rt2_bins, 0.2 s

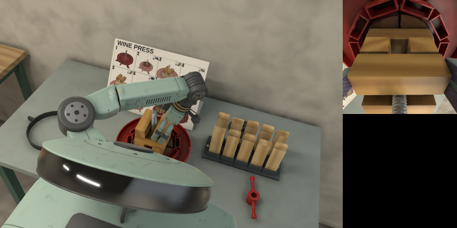R 658 106 182, -1 38 -93, -100 0 1, 109. Base. Camera -92 -124 1068, 67 18 -72, 32 -95 6

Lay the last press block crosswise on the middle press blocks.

0 128 128 128 128 128 128 0 128 128 128
